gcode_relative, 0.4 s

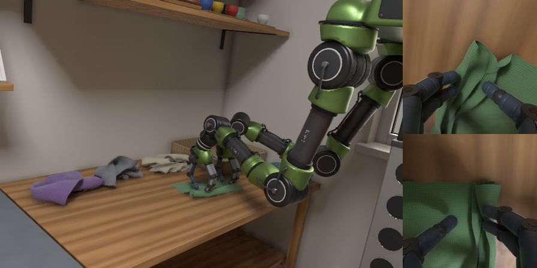R 506 28 33, -22 0 -97, -97 2 22, 32, tips 0 -25 145, 12 24 146, -12 24 146. L 507 176 34, -22 0 -97, 96 18 -22, 32, tips 0 25 145, 12 -24 146, -12 -24 147. Base. Camera -283 1156 533, 63 -74 -23, -74 -66 13

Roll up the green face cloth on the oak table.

T1 G91 G1 X-3.4 Y-0.1 Z15.6 A0.1 B-9.1 C0.0 S36.3
T1 M100 (thumb) 0.0 -1.4 0.1
T1 M100 (index) 0.0 1.3 0.1
T1 M100 (middle) 0.0 1.4 0.1
T2 G91 G1 X-3.4 Y-0.3 Z15.6 A-0.3 B-8.9 C-0.2 S36.4
T2 M100 (thumb) 0.0 2.3 0.1
T2 M100 (index) 0.0 -1.3 0.0
T2 M100 (middle) 0.0 -1.3 0.1
